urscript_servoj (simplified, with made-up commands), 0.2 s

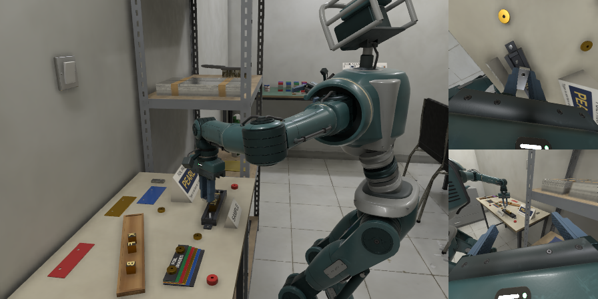R joints -7 43 42 116 -48 87 -64, 331 -311 286, 30 95 -7, 93 -28 26, 110. L joints 82 84 -91 118 -95 82 110, 359 385 79, 1 0 -100, 97 -25 1, 21. Torso joints 360. Base. Camera -199 1143 534, 52 -79 -31, -84 -55 -1
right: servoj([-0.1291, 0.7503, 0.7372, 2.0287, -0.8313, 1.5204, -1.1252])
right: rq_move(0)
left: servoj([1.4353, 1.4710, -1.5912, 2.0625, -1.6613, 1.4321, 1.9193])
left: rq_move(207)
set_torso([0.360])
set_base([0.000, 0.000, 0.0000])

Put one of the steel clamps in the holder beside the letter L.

left: servoj([1.4049, 1.4943, -1.5848, 2.0698, -1.6710, 1.4110, 2.2202])
left: rq_move(232)
